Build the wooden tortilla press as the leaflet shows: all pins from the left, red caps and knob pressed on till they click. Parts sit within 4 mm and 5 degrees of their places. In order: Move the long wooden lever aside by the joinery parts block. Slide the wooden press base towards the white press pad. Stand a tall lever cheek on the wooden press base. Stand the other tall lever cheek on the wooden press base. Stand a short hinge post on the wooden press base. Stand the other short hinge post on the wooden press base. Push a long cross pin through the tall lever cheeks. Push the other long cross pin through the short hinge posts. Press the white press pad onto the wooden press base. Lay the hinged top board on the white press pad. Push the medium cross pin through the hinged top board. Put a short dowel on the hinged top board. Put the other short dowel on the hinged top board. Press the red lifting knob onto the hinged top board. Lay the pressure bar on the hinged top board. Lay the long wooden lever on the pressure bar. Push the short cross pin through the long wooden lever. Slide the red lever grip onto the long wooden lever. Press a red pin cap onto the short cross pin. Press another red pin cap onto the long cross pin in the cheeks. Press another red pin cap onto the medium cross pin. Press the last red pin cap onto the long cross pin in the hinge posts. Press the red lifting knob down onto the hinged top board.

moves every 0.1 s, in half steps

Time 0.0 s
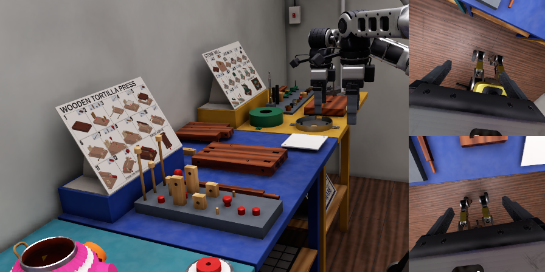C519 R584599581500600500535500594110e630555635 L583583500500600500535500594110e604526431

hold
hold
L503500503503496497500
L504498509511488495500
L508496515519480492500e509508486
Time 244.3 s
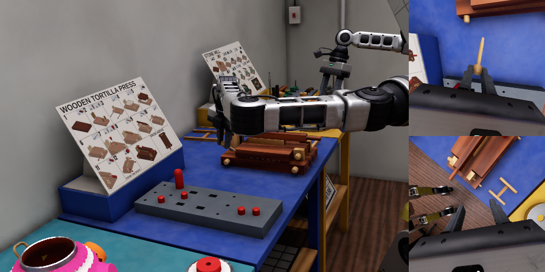C519 R603606635469594485458500591056e688566621 L505624582492595530574526438019e519575494

L519514598542490461500
L499518599542492459500
L480530599540492460500e496522554
L469538594536492463500
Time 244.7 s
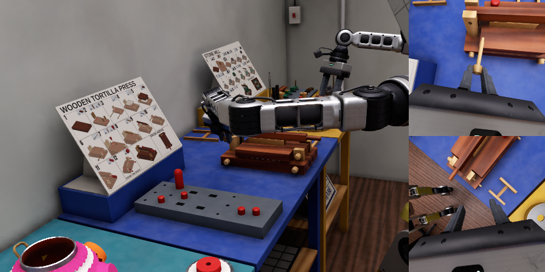C519 R603606635469594485458500591056e688566621 L506628602516581556584519450019e519578503

L474542572527494473500
L485540542515496486500
L494526520507498494500
hold
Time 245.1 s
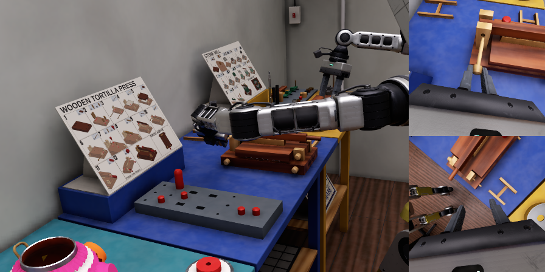C519 R603606635469594485458500591056e688566621 L503635613524570567588513454019e520585512

hold
hold
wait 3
L500500502
L503500503498500500500
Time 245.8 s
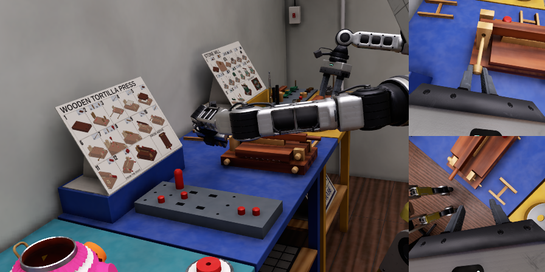C519 R603606635469594485458500591056e688566621 L502636613524570567588513454019e520585512

L506498507
L506498509
L506500509
L504500509
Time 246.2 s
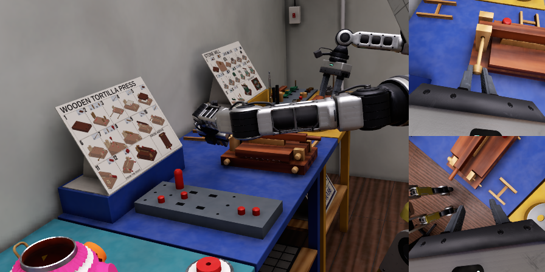C519 R603606635469594485458500591056e688566621 L504635615524571566588513454019e520585514

L505500511
L505500511
L505500511
L504500509
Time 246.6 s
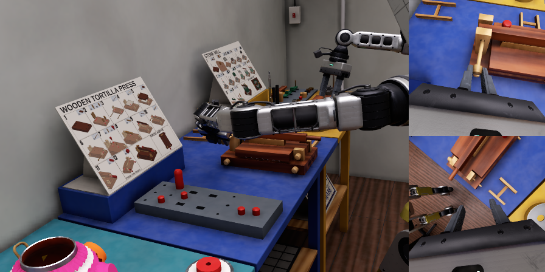C519 R603606635469594485458500591056e688566621 L505635617524571566588513454019e520585516

L507500511
L507500511
L506500509
L504500509
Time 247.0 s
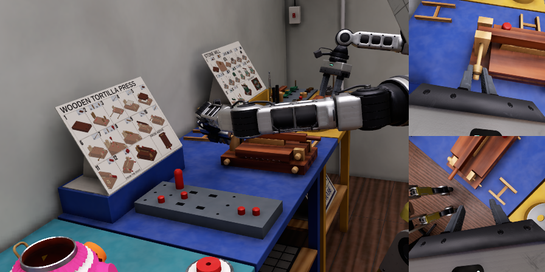C519 R603606635469594485458500591056e688566621 L506635619524571566588513454019e521585517

L505500511
L507500511
L506500509
L504500509
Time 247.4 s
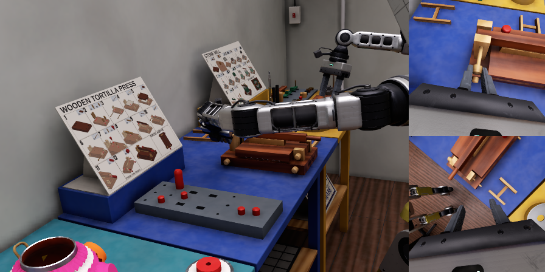C519 R603606635469594485458500591056e688566621 L507635621524571566588513454019e521585519

L505500511
L507500511
L507500511
L507500511
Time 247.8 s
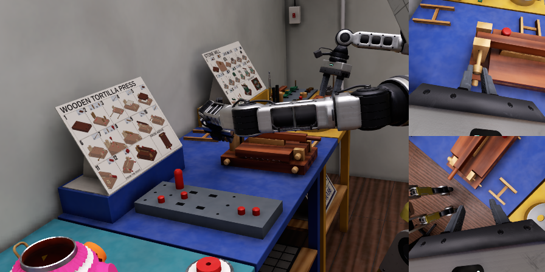C519 R603606635469594485458500591056e688566621 L508635624524571566588513454019e522585521

L505500511
L504500509
L504500509
L505500511
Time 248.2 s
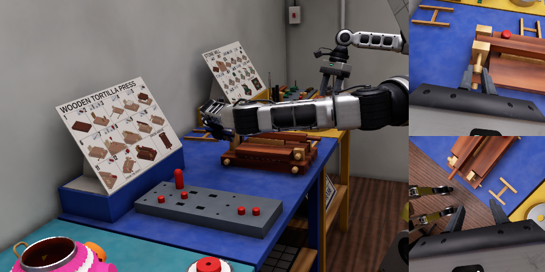C519 R603606635469594485458500591056e688566621 L509635626524571566588513454019e522586523

L505500511
L507500511
L506500509
L505500511
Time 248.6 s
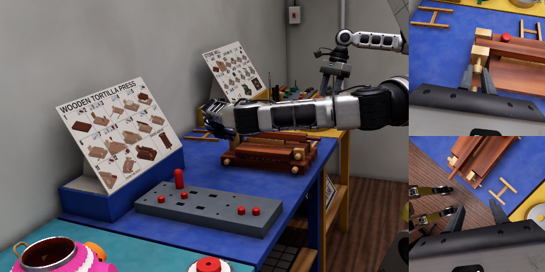C519 R603606635469594485458500591056e688566621 L510635628524571566588513454019e523586525

L505500511
L507502511
L506500509
L507500511e503492514
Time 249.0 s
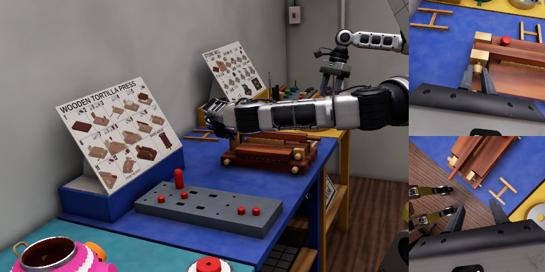C519 R603606635469594485458500591056e688566621 L512635631524571566588513454019e524586527

L507500511
L504500509
hold
hold
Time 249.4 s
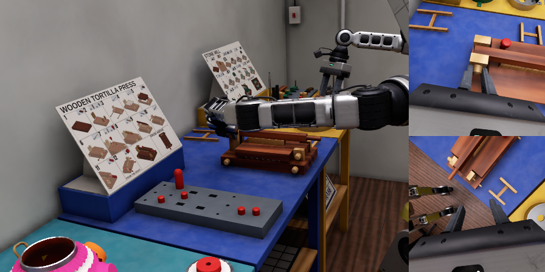C519 R603606635469594485458500591056e688566621 L512635632524571566588513454019e524585529

hold
hold
L500500500500500500510
L500500500500500500505
hold
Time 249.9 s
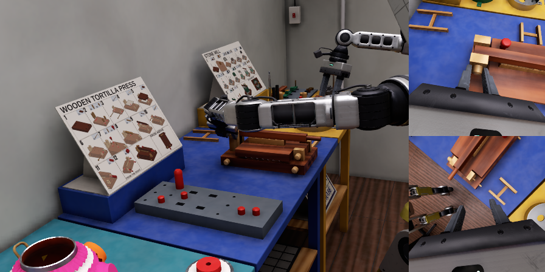C519 R603606635469594485458500591056e688566621 L512635632524571566588513454024e524585529

hold
hold
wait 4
L493480481500500500532
L485462464500498498500
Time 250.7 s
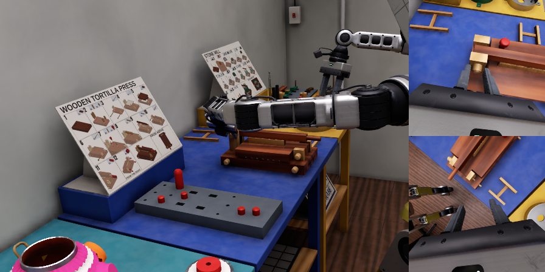C519 R603606636469594485458500591056e688566621 L512633630524571566588513454044e524584527

L474456469501488496500
L471464490502478491500
L472476504502476491500
L477486507502478491500
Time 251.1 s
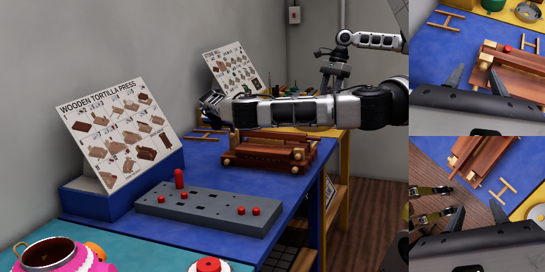C519 R603606635469594485458500591056e688566621 L506626628518569570594508468056e522581522

L486494503503486495500
hold
L500500500
hold
B500500501
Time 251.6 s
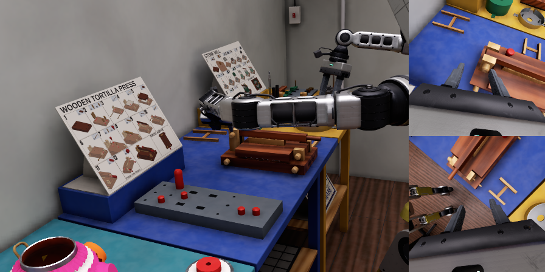C519 R603606635469594485458500591056e688566621 L505625628516568572596507472056e521581521

B500500509
B500500523
R498500499 L498500499 B500500540
L495500497 B500500554
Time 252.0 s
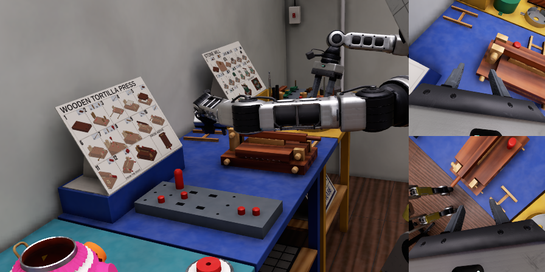C519 R593606631470594483451500587056e681566623 L496625615510568573598507480056e521581513

R498500499 L497500497 B500500564
R498500499 B500500568
L500500498 B500500568
B500500564
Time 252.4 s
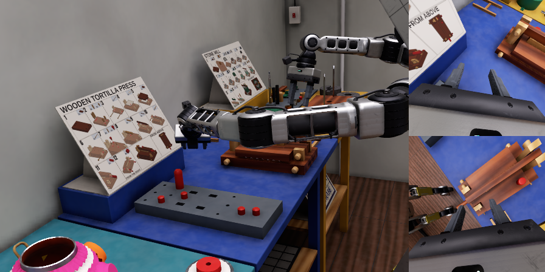C519 R570606617475594477434500575056e658566627 L478625582495568573600507500056e524581488

B500500555
B500500541
R502500501 L503500503 B500500525
R503500503
